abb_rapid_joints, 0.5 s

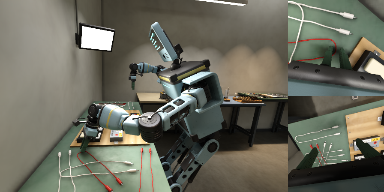R joints 51 104 -16 113 106 -94 18, 354 -507 219, 0 0 -100, 0 100 0, 110. L joints 90 30 -68 78 -133 83 65, 653 232 10, 35 13 -93, 36 -93 1, 20. Torso joints 417. Base. Camera 454 924 443, -15 -97 -21, -99 14 5
T_ROB_R: MoveAbsJ [50.9,104.4,-16.0,113.1,105.9,-93.9,18.4], vmax, fine, tool0;
T_ROB_R: g_MoveTo 110.0;
T_ROB_L: MoveAbsJ [90.1,30.3,-68.2,78.4,-132.6,83.5,65.0], vmax, fine, tool0;
T_ROB_L: g_MoveTo 20.3;
Set_torso [417.1];
Set_base [0.0,0.0,0.0];

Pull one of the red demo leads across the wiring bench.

T_ROB_R: MoveAbsJ [50.7,104.2,-15.7,113.0,105.8,-94.0,18.5], vmax, fine, tool0;
T_ROB_L: MoveAbsJ [89.3,29.9,-68.5,77.4,-133.1,82.2,64.9], vmax, fine, tool0;
Set_base [-0.2,0.1,0.0];
